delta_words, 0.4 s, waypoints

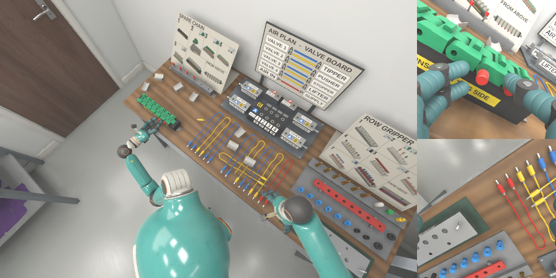R 207 817 20, 0 100 0, -35 0 94, 126, tips 0 -75 146, 12 74 147, -12 74 147. L -337 988 490, 63 13 77, 71 -50 -50, 34, tips 0 26 146, 12 -25 147, -12 -25 147. Base. Camera 1905, -5 93 36, 100 6 0

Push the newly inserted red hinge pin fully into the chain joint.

R right 0 L left 8 near 9t500500500i500500500m500500500 B500500500
